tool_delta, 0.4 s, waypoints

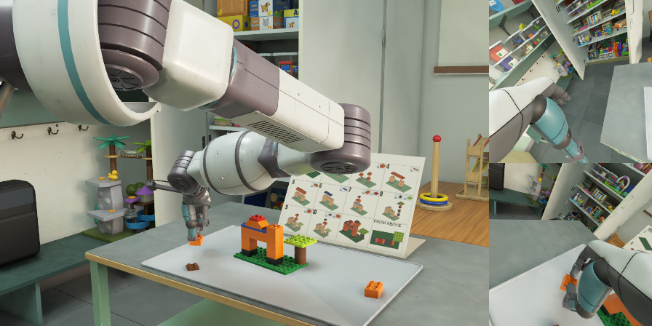R -140 461 1361, 2 100 5, 18 -6 98, 6, tips 24 38 133, 26 76 135, 9 54 82. L -436 57 1385, 0 100 0, 14 0 -99, 119, tips 22 14 152, 30 -130 154, 6 -130 154. Camera 522, 0 18 98, 100 1 0

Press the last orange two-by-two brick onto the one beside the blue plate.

R413489440498496528494t501507497i501494497m500502497 L500501500500500500500
